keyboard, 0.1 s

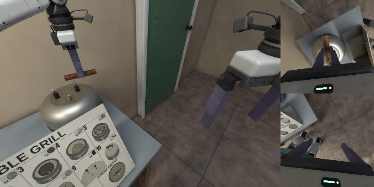R 230 238 191, 0 100 0, 99 0 16, 128. L -252 249 440, 0 100 0, 47 0 -89, 23. Base. Camera 550, 0 63 77, 100 0 0

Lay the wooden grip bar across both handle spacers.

R> a1 w1 L> a1 x13 B 0 0 1.9
